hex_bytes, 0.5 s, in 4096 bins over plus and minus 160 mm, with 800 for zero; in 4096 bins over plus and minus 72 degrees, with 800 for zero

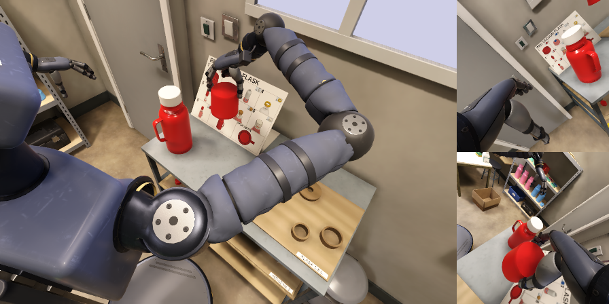R 5 439 603, 0 100 0, -91 1 42, 83, tips 15 -1 124, 24 97 125, 6 97 125, -10 42 56, -22 41 51. L -532 526 730, 19 97 17, -72 26 -65, 96, tips 15 12 123, 21 -106 124, 4 -106 125, -13 -107 122, -28 -104 102. Camera 817, 2 78 63, 100 -3 0

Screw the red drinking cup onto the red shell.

7C9D6C5F87FE80269A49A800800800800800800800800800800800800800800800800800800800800800000800800800800800800800800800800800800800800800
